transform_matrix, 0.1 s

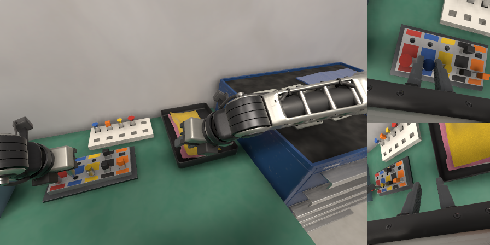R 411 -139 130, 56 32 -76, -5 -91 -42, 29. L 484 174 83, 54 -3 -84, -5 -100 0, 21. Base. Head -20 40. Camera 120 -29 465, 72 -26 -64, -34 -94 0
right matrix: 0.827 -0.051 0.560 0.411 -0.274 -0.906 0.323 -0.139 0.491 -0.421 -0.763 0.130; gripper: 0.029
left matrix: 0.839 -0.054 0.541 0.484 -0.046 -0.999 -0.029 0.174 0.542 -0.001 -0.840 0.083; gripper: 0.021
base: 0.000 0.000 0.000
head: -0.350 0.698

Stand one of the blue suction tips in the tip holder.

left matrix: 0.839 -0.054 0.542 0.484 -0.046 -0.999 -0.029 0.174 0.543 -0.001 -0.840 0.081; gripper: 0.000
